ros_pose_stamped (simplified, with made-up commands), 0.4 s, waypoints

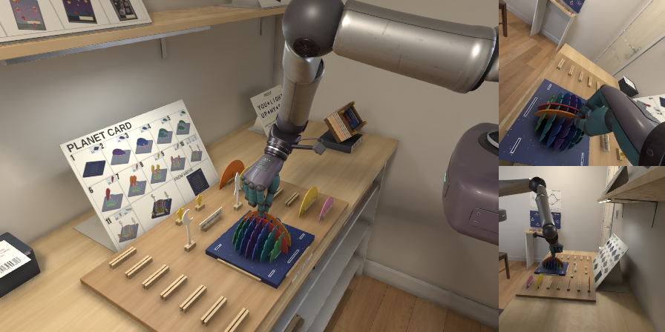R 516 27 112, -2 9 -100, 15 99 9, 0, tips 15 37 124, 17 52 126, 7 45 64, -10 41 58, -22 41 52. Base. Camera 151 656 632, 48 -74 -48, -84 -55 1
pose: {position: {x: 0.5164, y: 0.0275, z: 0.1123}, orientation: {x: -0.072, y: -0.996, z: -0.045, w: 0.012}}
gripper: {position: 0.0000}
thumb: {thumb_x: 0.0152, thumb_y: 0.0373, thumb_z: 0.1244}
index: {index_x: 0.0168, index_y: 0.0517, index_z: 0.1257}
middle: {middle_x: 0.0067, middle_y: 0.0449, middle_z: 0.0641}
ring: {ring_x: -0.0103, ring_y: 0.0414, ring_z: 0.0581}
little: {little_x: -0.0216, little_y: 0.0411, little_z: 0.0524}
base: {forward: 0.0000, left: 0.0000, turn_left: 0.000}

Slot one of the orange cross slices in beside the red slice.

pose: {position: {x: 0.5165, y: 0.0262, z: 0.1270}, orientation: {x: -0.072, y: -0.996, z: -0.045, w: 0.012}}
gripper: {position: 0.0166}
thumb: {thumb_x: 0.0150, thumb_y: 0.0248, thumb_z: 0.1245}
index: {index_x: 0.0146, index_y: 0.0684, index_z: 0.1258}
middle: {middle_x: 0.0067, middle_y: 0.0443, middle_z: 0.0699}
ring: {ring_x: -0.0102, ring_y: 0.0414, ring_z: 0.0617}
little: {little_x: -0.0216, little_y: 0.0411, little_z: 0.0549}
base: {forward: 0.0000, left: -0.0001, turn_left: 0.000}
